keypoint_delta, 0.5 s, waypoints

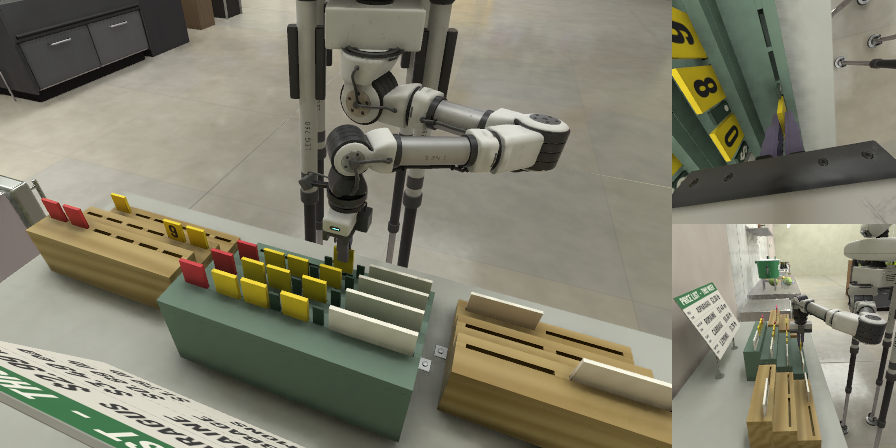R 23 532 552, -1 100 0, 35 0 94, 5. Base. Camera 623, 1 64 77, 100 -1 0

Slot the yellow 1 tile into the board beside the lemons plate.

R499518500503501504499501495 B500500500
